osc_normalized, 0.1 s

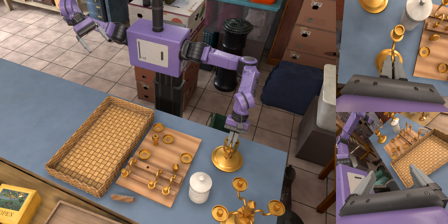R 399 -152 434, 17 74 -66, 88 -41 -24, 94. L 515 576 183, 35 0 -94, -1 -100 -1, 9. Base. Camera 1272 596 1101, -64 -28 -72, -40 92 1

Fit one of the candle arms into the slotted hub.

[0.000, 0.000, 0.000, 0.000, 0.000, 0.000, -1.00, 0.000, 0.000, 0.000, 0.000, 0.000, 0.000, 1.00, 0.000, 0.000, 0.000]
